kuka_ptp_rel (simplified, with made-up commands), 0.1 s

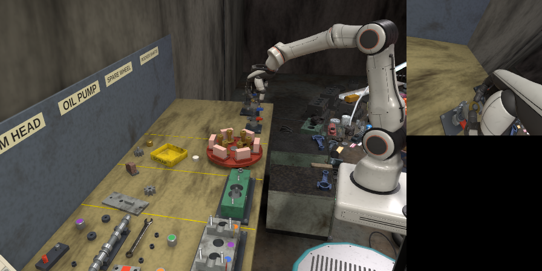R joints 29 10 102 -23 38 17, 614 -308 158, 3 4 -100, 71 -71 -1, 12, tips 24 43 155, 25 90 156, 9 64 89, -14 60 80, -31 59 73. Torso joints 464. Camera 247 1145 737, 37 -81 -46, -92 -39 -4

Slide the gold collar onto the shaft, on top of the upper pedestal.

PTP_REL {A1 0.02, A2 0.06, A3 0.10, A4 0.00, A5 -0.19, A6 0.10}
GRIP(0.0)
